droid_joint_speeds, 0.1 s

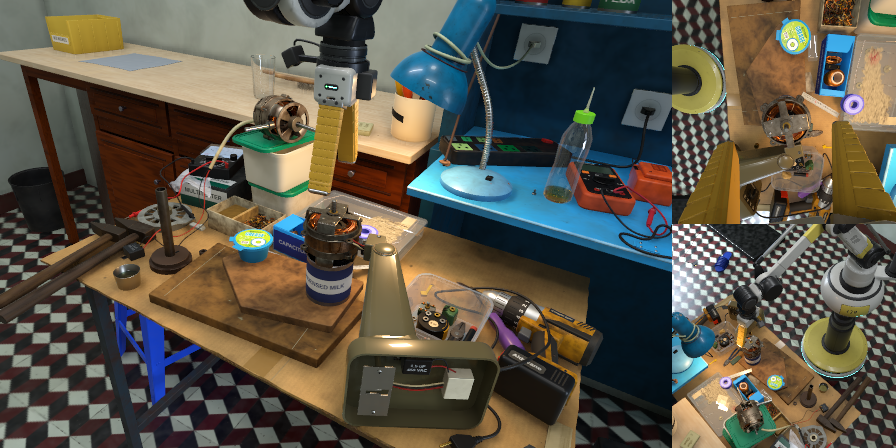R joints 53 40 123 0 90 -111, 404 -505 260, -1 1 -100, 84 -54 -1, 111. Torso joints 141. Camera -196 -328 533, 83 -26 -49, -26 -96 6

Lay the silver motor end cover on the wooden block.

[0.00, 0.02, -0.02, 0.00, 0.00, 0.00, 0.00, 0.000]
